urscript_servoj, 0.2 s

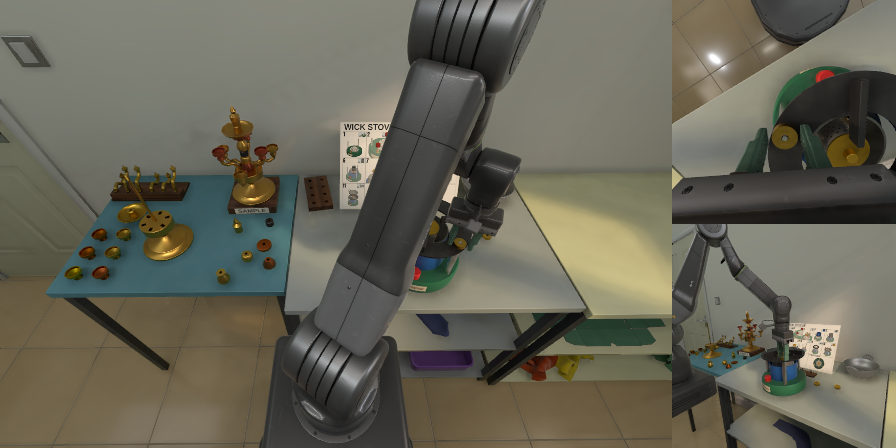R joints 36 38 96 0 46 168, 387 -315 973, 0 0 -100, 40 92 0, 38. Torso joints 535. Base. Head 0 48. Camera -90 -2 1575, 67 0 -74, 0 -100 0
servoj([0.6223, 0.6664, 1.6769, 0.0004, 0.8018, 2.9319])
rq_move(167)
set_torso([0.535])
set_base([0.000, 0.000, 0.0000])
set_head([0.0012, 0.8393])

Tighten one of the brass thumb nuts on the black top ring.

servoj([0.6211, 0.6668, 1.6746, -0.0005, 0.8049, 2.7375])
set_base([0.000, 0.000, 0.0002])
